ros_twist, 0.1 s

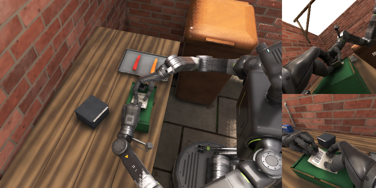R 541 -43 103, 9 67 -74, 98 5 17, 22, tips 15 28 124, 23 65 125, 6 65 126, -10 40 66, -21 39 59. L 540 19 119, 4 -85 -53, -3 53 -85, 5, tips 15 -35 124, 24 -54 124, 6 -55 125, -10 -43 56, -22 -41 51. Base. Camera 417 543 935, 13 -58 -80, -97 -25 3

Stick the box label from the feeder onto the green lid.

right_twist: {linear: {x: 0.001, y: 0.000, z: -0.020}, angular: {x: 0.00, y: 0.00, z: 0.00}}
right_gripper: {position: 0.023}
right_thumb: {thumb_x: 0.000, thumb_y: 0.000, thumb_z: 0.000}
right_index: {index_x: 0.000, index_y: 0.000, index_z: 0.000}
right_middle: {middle_x: 0.000, middle_y: 0.000, middle_z: 0.000}
right_ring: {ring_x: 0.000, ring_y: 0.000, ring_z: 0.000}
right_little: {little_x: 0.000, little_y: 0.000, little_z: 0.000}
left_twist: {linear: {x: -0.003, y: 0.003, z: 0.017}, angular: {x: 0.00, y: 0.00, z: 0.00}}
left_gripper: {position: 0.031}
left_thumb: {thumb_x: -0.001, thumb_y: 0.038, thumb_z: 0.000}
left_index: {index_x: -0.001, index_y: -0.017, index_z: -0.001}
left_middle: {middle_x: 0.000, middle_y: -0.010, middle_z: -0.001}
left_ring: {ring_x: 0.000, ring_y: 0.012, ring_z: 0.042}
left_little: {little_x: 0.000, little_y: 0.000, little_z: 0.000}
cmd_vel: {linear: {x: 0.000, y: 0.000}, angular: {z: 0.00}}
